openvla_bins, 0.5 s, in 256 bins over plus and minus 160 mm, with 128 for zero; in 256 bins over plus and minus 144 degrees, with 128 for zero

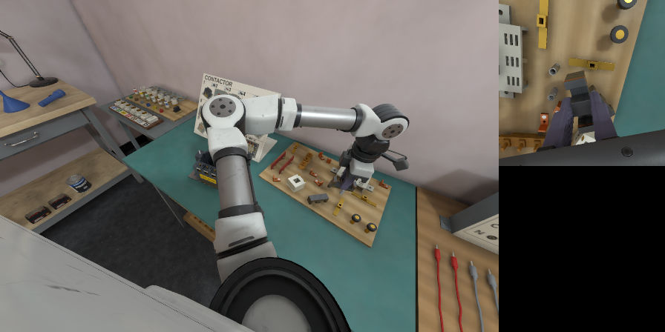R 309 53 542, 0 68 73, -33 69 -64, 22. Base. Head 20 47. Camera 550, 0 -68 -73

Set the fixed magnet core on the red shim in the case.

38 99 139 128 129 129 30 128 128 128 128 128
